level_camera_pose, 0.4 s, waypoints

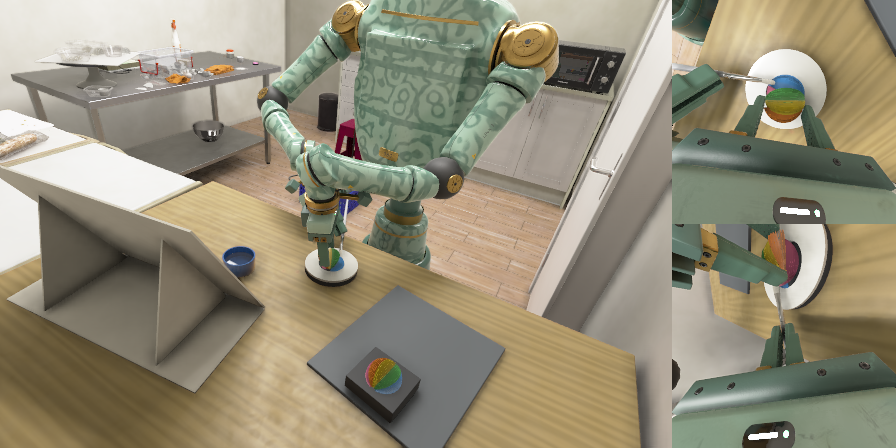R 46 507 767, 49 64 -60, -72 68 14, 6. L 17 504 672, 13 99 8, -15 9 -98, 52. Base. Camera 554, 4 54 84, 100 -7 0
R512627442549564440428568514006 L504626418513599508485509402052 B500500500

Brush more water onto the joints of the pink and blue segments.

R512627442549564440428568514000 L505626418514599500485502401051
